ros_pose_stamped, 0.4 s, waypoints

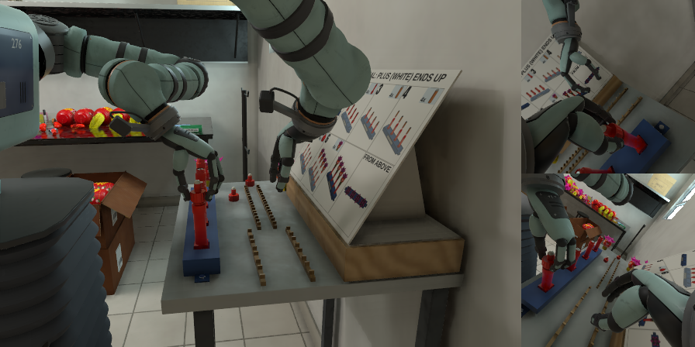R 520 -72 932, -24 1 -97, 4 100 0, 30, tips 13 18 105, 18 60 105, 4 61 105. L 389 -45 907, 0 0 -100, -100 7 0, 21, tips 13 -22 105, 18 -56 106, 3 -55 106. Base. Camera 405 -629 1107, 14 95 -28, 99 -15 0
right_pose: {position: {x: 0.5196, y: -0.0718, z: 0.9321}, orientation: {x: -0.022, y: -0.993, z: -0.002, w: 0.119}}
right_gripper: {position: 0.0305}
right_thumb: {thumb_x: 0.0130, thumb_y: 0.0176, thumb_z: 0.1045}
right_index: {index_x: 0.0181, index_y: 0.0605, index_z: 0.1053}
right_middle: {middle_x: 0.0039, middle_y: 0.0608, middle_z: 0.1054}
left_pose: {position: {x: 0.3888, y: -0.0447, z: 0.9072}, orientation: {x: 0.683, y: -0.730, z: 0.003, w: 0.001}}
left_gripper: {position: 0.0210}
left_thumb: {thumb_x: 0.0129, thumb_y: -0.0216, thumb_z: 0.1054}
left_index: {index_x: 0.0180, index_y: -0.0557, index_z: 0.1062}
left_middle: {middle_x: 0.0035, middle_y: -0.0549, middle_z: 0.1059}
base: {forward: 0.0000, left: 0.0000, turn_left: 0.000}

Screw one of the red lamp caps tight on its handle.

right_pose: {position: {x: 0.5197, y: -0.0708, z: 0.9321}, orientation: {x: -0.022, y: -0.993, z: -0.002, w: 0.119}}
right_gripper: {position: 0.0303}
right_thumb: {thumb_x: 0.0131, thumb_y: 0.0170, thumb_z: 0.1046}
right_index: {index_x: 0.0181, index_y: 0.0600, index_z: 0.1054}
right_middle: {middle_x: 0.0039, middle_y: 0.0604, middle_z: 0.1054}
left_pose: {position: {x: 0.3884, y: -0.0428, z: 0.9060}, orientation: {x: 0.407, y: -0.913, z: -0.002, w: 0.000}}
left_gripper: {position: 0.0038}
left_thumb: {thumb_x: 0.0141, thumb_y: -0.0393, thumb_z: 0.0994}
left_index: {index_x: 0.0171, index_y: -0.0421, index_z: 0.1018}
left_middle: {middle_x: 0.0035, middle_y: -0.0505, middle_z: 0.1034}
base: {forward: 0.0000, left: -0.0001, turn_left: 0.000}
